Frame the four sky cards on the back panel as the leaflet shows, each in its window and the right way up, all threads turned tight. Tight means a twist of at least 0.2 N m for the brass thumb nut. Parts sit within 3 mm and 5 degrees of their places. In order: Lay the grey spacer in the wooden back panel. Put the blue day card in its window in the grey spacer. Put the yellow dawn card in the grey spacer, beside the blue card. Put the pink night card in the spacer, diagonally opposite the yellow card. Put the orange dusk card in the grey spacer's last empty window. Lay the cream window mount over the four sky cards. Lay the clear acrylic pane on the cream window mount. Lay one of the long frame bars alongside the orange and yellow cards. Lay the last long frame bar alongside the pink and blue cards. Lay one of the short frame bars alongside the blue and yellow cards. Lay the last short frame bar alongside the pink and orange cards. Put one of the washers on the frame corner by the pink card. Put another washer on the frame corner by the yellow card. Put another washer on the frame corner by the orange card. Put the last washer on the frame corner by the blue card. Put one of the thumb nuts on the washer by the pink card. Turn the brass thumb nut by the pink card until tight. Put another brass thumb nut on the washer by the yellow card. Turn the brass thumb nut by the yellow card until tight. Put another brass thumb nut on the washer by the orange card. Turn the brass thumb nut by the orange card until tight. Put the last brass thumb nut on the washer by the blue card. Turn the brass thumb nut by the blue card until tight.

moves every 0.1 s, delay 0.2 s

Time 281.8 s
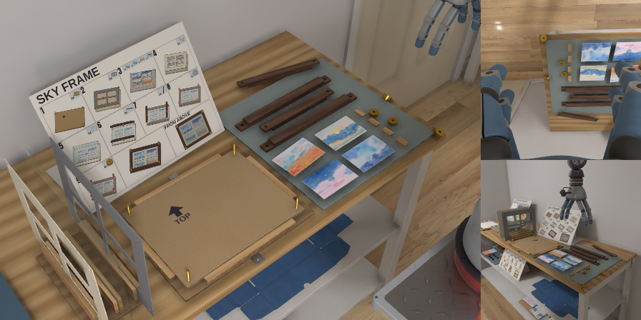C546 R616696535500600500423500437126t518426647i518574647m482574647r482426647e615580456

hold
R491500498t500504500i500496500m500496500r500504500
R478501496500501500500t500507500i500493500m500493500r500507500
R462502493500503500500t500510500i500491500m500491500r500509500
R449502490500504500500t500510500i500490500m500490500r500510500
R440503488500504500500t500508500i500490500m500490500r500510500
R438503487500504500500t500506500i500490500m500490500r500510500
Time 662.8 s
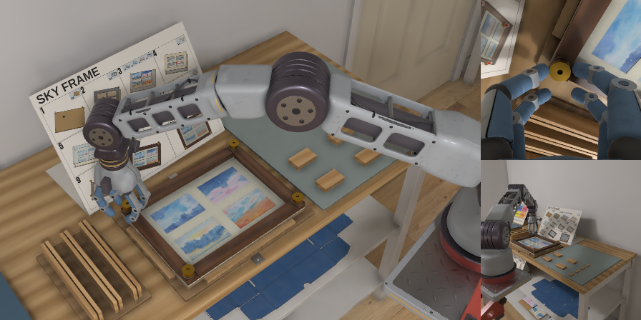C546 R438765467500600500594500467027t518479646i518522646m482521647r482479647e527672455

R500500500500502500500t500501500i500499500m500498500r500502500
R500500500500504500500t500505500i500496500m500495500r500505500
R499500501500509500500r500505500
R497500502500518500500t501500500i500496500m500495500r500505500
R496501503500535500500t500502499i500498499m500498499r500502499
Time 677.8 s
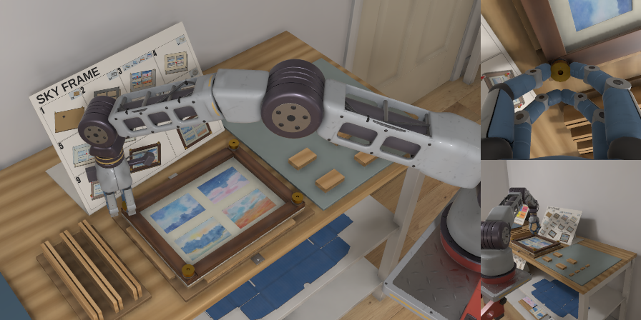C546 R436765470500600500526500403017t518483646i518517646m482505642r482495642e526677457

R503499508501560500500
R505499507500560500500
R507499506500560501500
R508499504500560500500
R509499502500560500500
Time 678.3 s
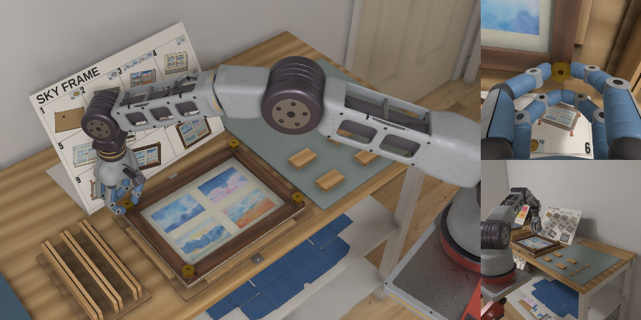C546 R437765474500600500425500434017t519484646i518517646m482505642r482496642e526677459

R509499500500560500500
R509499498500560500500
R508499497500557500500
R506499497500544500500
R503499497500528500500
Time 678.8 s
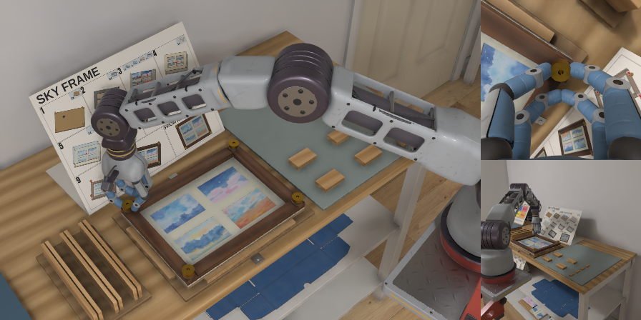C546 R441766475500600500404500528017t519484646i518517646m482505642r482496642e529670459

R502499499499514500500
R501499500
hold
hold
R501499498500513500500
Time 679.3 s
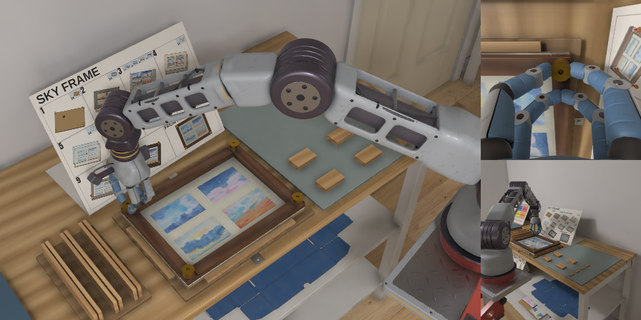C546 R443766474500600500435500576017t519484646i518517646m482505642r482496642e530668459

R502499496500527500500
R503499496500533500500
R502499495500533500500
R502499495500533500500
R501499495500531500500
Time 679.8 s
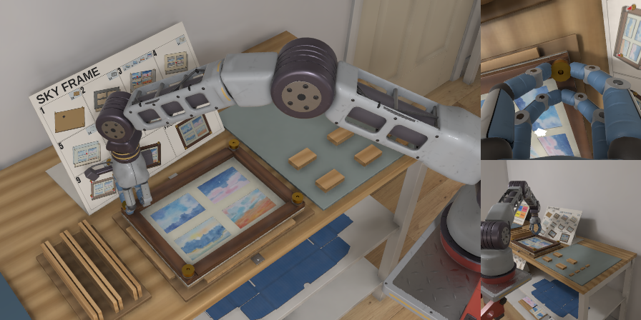C546 R444766473500600500462500592017t519484646i518517646m482505642r482496642e530667458

R501499497500519500500
R501499499500507500500
hold
hold
R500499498500510500500
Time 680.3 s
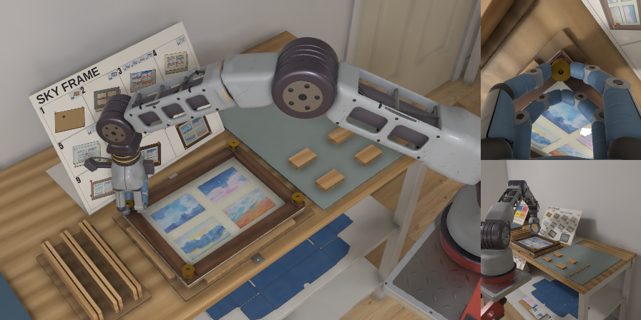C546 R444766471500600500502500600017t519484646i518517646m482505642r482496642e530666457

R500499497500519500500
R500499496500523500500
R500499496500524501500t500532482i501455470
R499499496500524501500i501455470
R499499497500523500500i501455470
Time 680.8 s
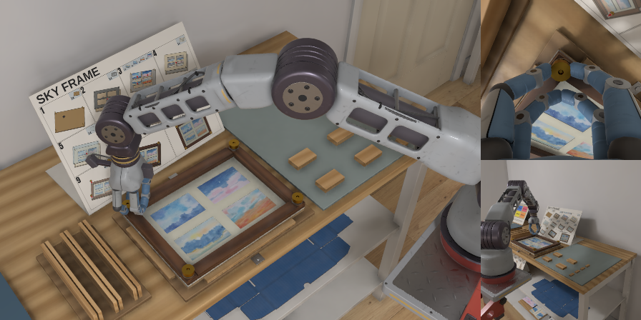C546 R444766470500600500525500597017t519484646i518517646m482505642r482496642e530666457

R500499498500515500500i501455470
Ri501455470
Ri501455470
hold
R500499500500502500500
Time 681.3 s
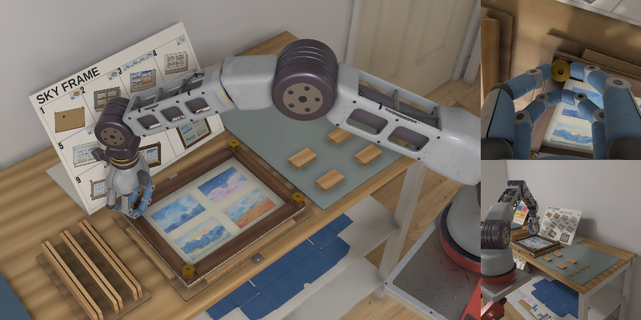C546 R443766469500600500553500585017t518483646i518517646m482505642r482496642e530666456

R500499499500509500500
R500499498500515500500
R500499498500512500500
hold
hold
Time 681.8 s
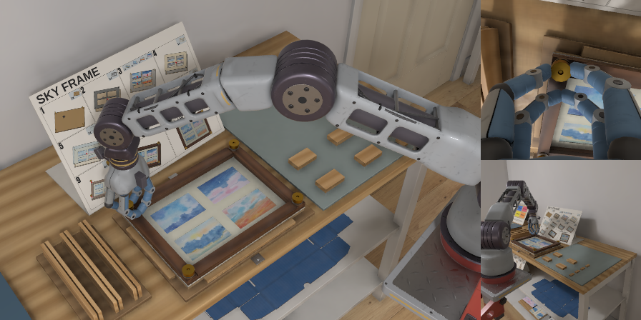C546 R443766468500600500562500578017t518483646i518517646m482505642r482496642e530666456

R500500500500500500500
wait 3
Rt501528486i501460476m500472481r500528481
Rt500512496i500481493m500487494r500513494
R501499499t500499500i500499500m500501500r500499500
Ri500501500m500501500r500499500
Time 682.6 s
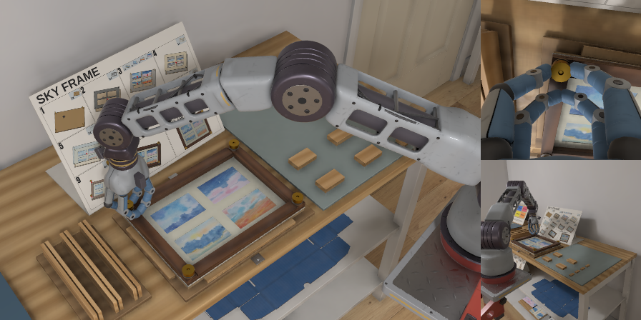C546 R443766468500600500565500576017t518484646i518517646m482505642r482496642e529667456

R501500499500501500500t500500499m500502499r500498499
R500500500t500500499i500500499
Rt500499500i500501500m500502500r500498500
Rt501494500i500505499m500508501r500492501
Rt501489500i500509499m500516503r500484503
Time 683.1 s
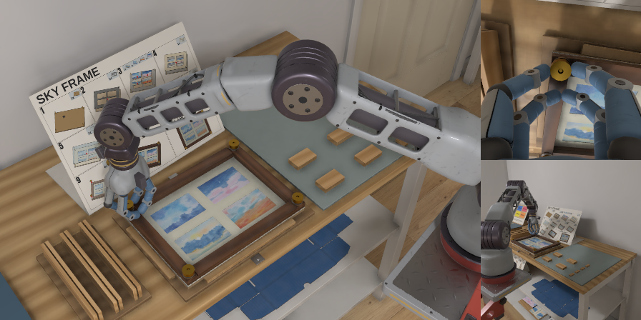C546 R443765468500600500565500576023t517481646i518520647m482508643r482493642e530666456

Rt501488500i500511500m500519503r500481503
Rt500491500i500509500m500517502r500482502
Rr500489501
Rt500499500r500494501
hold
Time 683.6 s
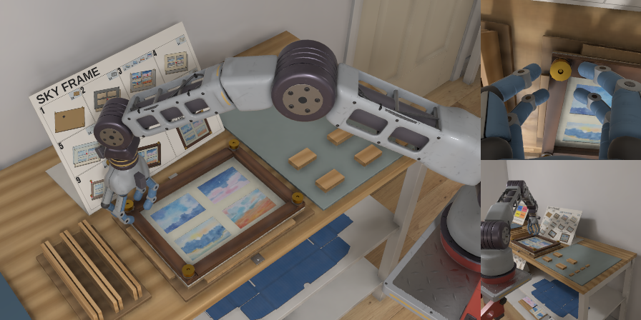C546 R443765468500600500565500576047t518468646i518530646m482527646r482473646e530666456

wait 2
R500499500
R500491500
R501481500
R508469501
R517460503
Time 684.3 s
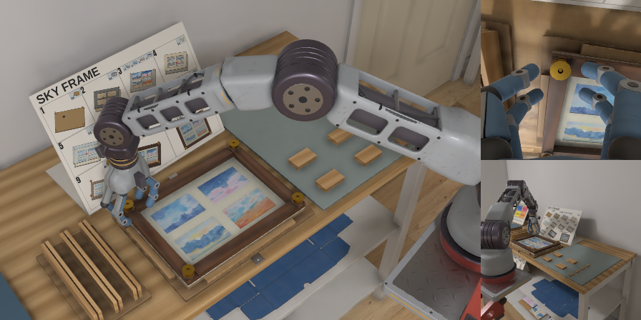C546 R443764468500600500565500576050t518467646i518533646m482532646r482468647e530666456

R523454504
R525454504
R525455504
R524458504
R518468503
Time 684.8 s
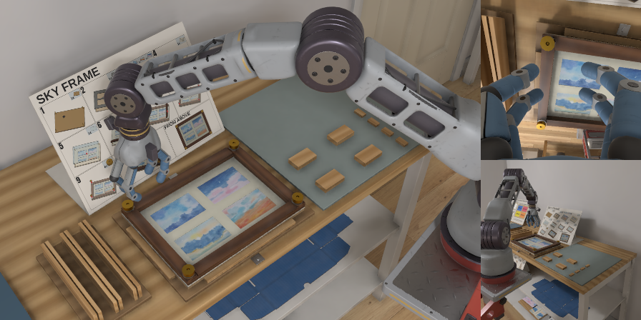C546 R450746469499600500565500576050t518467646i518533646m482532646r482468647e540648455

R512477502
R506488501
R503496500
hold
hold
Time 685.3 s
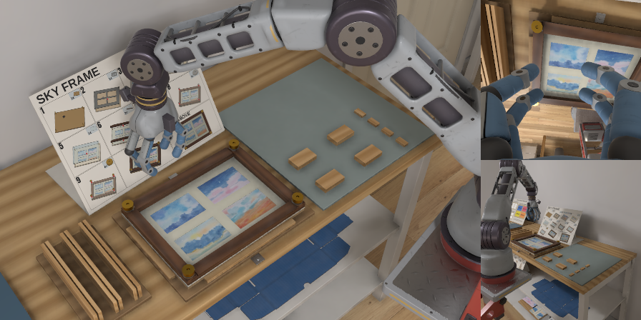C546 R460728471499600500565500576050t518467646i518533646m482532646r482468647e550637455

hold
hold
hold
hold
hold
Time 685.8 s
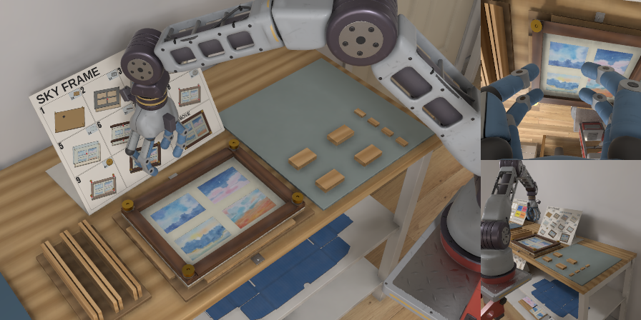C546 R461728471500600500565500576050t518467646i518533646m482532646r482468647e550637455

hold
hold
hold
hold
hold
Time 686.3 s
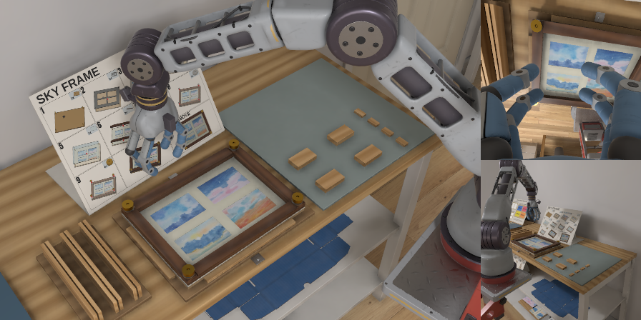C546 R461728471500600500565500576050t518467646i518533646m482532646r482468647e550637455

done
